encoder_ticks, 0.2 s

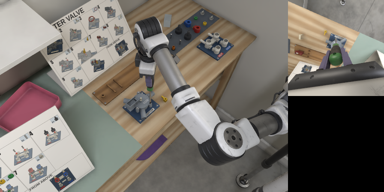R joints -81 106 75 97 70 104 125, 660 236 220, -4 -2 -100, -56 83 0, 31. Torso joints 614. Base. Camera 299 631 931, 38 -39 -84, -71 -70 0
1131,3259,2901,3151,2840,3230,3467,31,614,0,0,2048

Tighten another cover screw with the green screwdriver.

1134,3249,2898,3160,2858,3229,3794,22,614,0,0,2048
